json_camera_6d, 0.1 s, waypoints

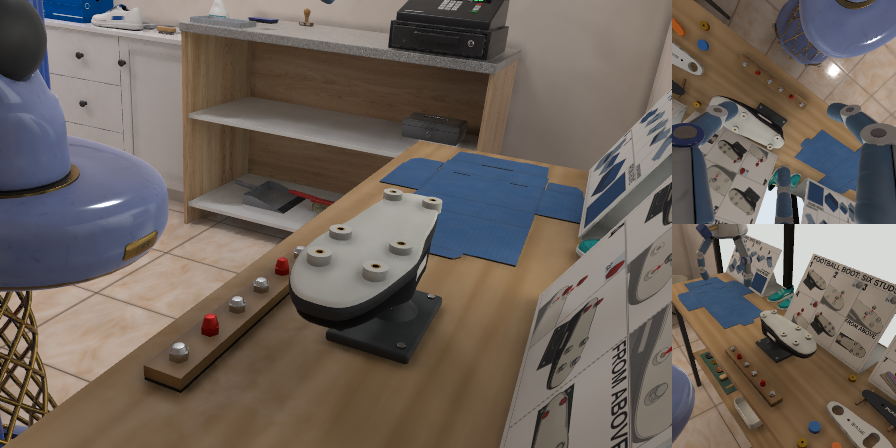R -69 -227 578, -9 92 39, 30 -35 89, 110, tips 0 -65 147, 54 31 147, -54 31 147. Base. Camera 356, 8 -92 -38
{"arm": {"position": [-0.069, -0.227, 0.578], "rotation": [-0.951, -0.197, 0.240, 0.296, -0.345, 0.890], "gripper": 0.110, "thumb": [0.000, -0.065, 0.147], "index": [0.054, 0.031, 0.147], "middle": [-0.054, 0.031, 0.147]}, "base": [0.000, 0.000, 0.000]}

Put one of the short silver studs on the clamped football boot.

{"arm": {"position": [-0.078, -0.185, 0.553], "rotation": [-0.947, -0.200, 0.252, 0.308, -0.338, 0.889], "gripper": 0.088, "thumb": [0.000, -0.056, 0.147], "index": [0.042, 0.024, 0.147], "middle": [-0.042, 0.024, 0.147]}, "base": [0.000, 0.000, 0.001]}
